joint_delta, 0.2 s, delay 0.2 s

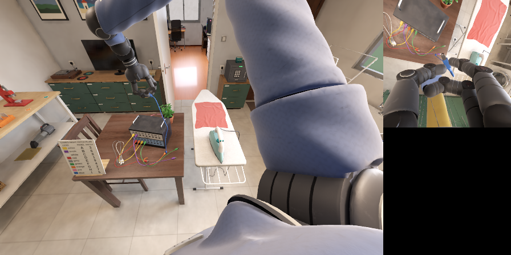R joints 130 19 -134 96 -74 26 -100, 823 -215 1349, 4 -27 -96, -28 -93 25, 0, tips 0 -13 166, 15 12 176, -15 -25 119. Torso joints 916. Base. Camera 128 -49 1736, 61 -39 -69, -54 -84 0

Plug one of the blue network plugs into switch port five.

R543569487584521446360500t500507497i500487494m500500500 B500500500
